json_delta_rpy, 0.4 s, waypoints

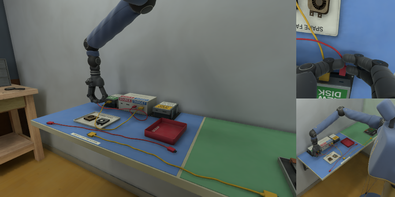R 847 -167 48, -2 -3 -100, 42 91 -3, 0, tips 0 -14 159, 15 2 160, -15 12 161. Base. Camera -88 -477 332, 97 -2 -26, -1 -100 2

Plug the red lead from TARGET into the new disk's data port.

{"arm": {"position": {"x": 5.9, "y": -3.6, "z": 4.2}, "rotation": {"roll": -4.7, "pitch": 0.6, "yaw": 1.4}, "thumb": {"thumb_x": 0.0, "thumb_y": 5.2, "thumb_z": -3.1}, "index": {"index_x": 0.0, "index_y": -3.1, "index_z": -2.1}, "middle": {"middle_x": 0.0, "middle_y": -6.0, "middle_z": -3.1}}}
